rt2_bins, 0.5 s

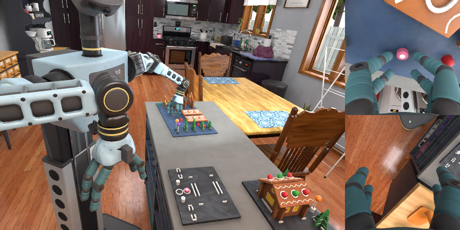R 331 -290 290, 0 0 -100, 36 93 0, 112, tips 19 -66 131, 19 66 131, -19 66 131, -19 -66 131. L 138 657 30, -16 -30 -94, 89 -46 0, 32, tips 19 24 131, 19 -24 131, -19 -24 131, -19 24 131. Base. Camera 557 -601 653, -29 86 -43, 93 35 8

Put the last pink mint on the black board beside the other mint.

0 128 128 128 128 128 128 0 128 128 128 128 128 128 128 128 128 128 128 128 128 128 128 128 128 128 250 128 119 128 128 136 128 128 136 128 128 121 128 128 128 128
